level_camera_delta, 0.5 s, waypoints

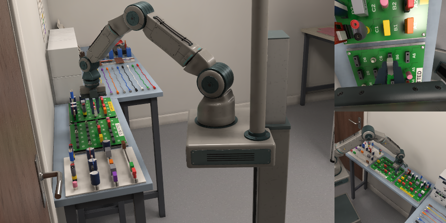R -365 652 1724, 0 100 0, 97 0 24, 12. Base. Camera 725, -2 36 93, 100 6 0

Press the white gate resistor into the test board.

R500516500500500500488 B500500500
